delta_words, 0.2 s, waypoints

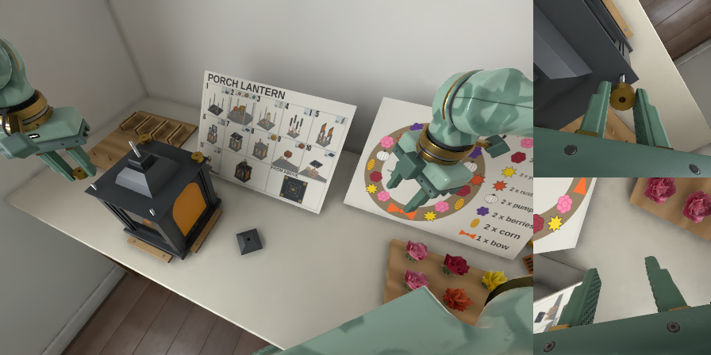R 268 378 262, 0 100 0, 23 0 -97, 48. L -357 337 288, 1 100 -1, -95 0 -31, 25. Base. Head -20 51. Camera 579, 0 78 63, 100 0 0

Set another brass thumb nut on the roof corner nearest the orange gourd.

R right 0 L down 6 close 13 B500500500 E501500
